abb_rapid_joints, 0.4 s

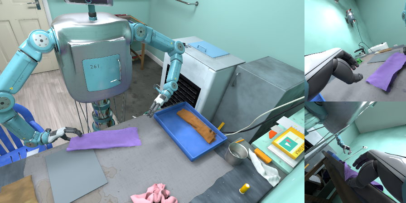R joints 33 52 -117 70 43 82 -4, 233 -218 0, 36 77 -53, 23 48 85, 43, tips 15 18 124, 21 76 125, 4 76 125. L joints 24 68 -62 111 1 19 67, 369 165 133, 12 -66 -74, -62 53 -57, 24, tips 15 -27 124, 21 -66 125, 4 -67 125. Torso joints 378. Base. Camera 945 -253 814, -62 46 -64, 53 84 9
T_ROB_R: MoveAbsJ [32.8,52.2,-117.3,69.8,42.5,81.8,-4.0], vmax, fine, tool0;
T_ROB_R: g_MoveTo 43.2;
T_ROB_R: Set_thumb [15.0,17.8,124.3];
T_ROB_R: Set_index [20.8,76.0,125.1];
T_ROB_R: Set_middle [4.3,76.1,125.1];
T_ROB_L: MoveAbsJ [24.2,68.2,-62.3,110.6,0.5,19.1,67.1], vmax, fine, tool0;
T_ROB_L: g_MoveTo 24.0;
T_ROB_L: Set_thumb [15.2,-27.5,124.1];
T_ROB_L: Set_index [21.1,-66.4,125.2];
T_ROB_L: Set_middle [4.2,-66.7,125.0];
Set_torso [377.7];
Set_base [0.0,0.0,0.0];

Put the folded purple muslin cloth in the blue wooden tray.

T_ROB_R: MoveAbsJ [33.3,54.2,-117.4,72.8,41.9,80.9,-4.6], vmax, fine, tool0;
T_ROB_R: g_MoveTo 30.3;
T_ROB_R: Set_thumb [15.0,25.3,124.0];
T_ROB_R: Set_index [20.8,69.3,125.1];
T_ROB_R: Set_middle [4.3,70.1,125.1];
T_ROB_L: g_MoveTo 23.9;
T_ROB_L: Set_thumb [15.2,-27.2,124.2];
T_ROB_L: Set_index [21.5,-66.4,125.1];
T_ROB_L: Set_middle [4.2,-67.1,125.2];
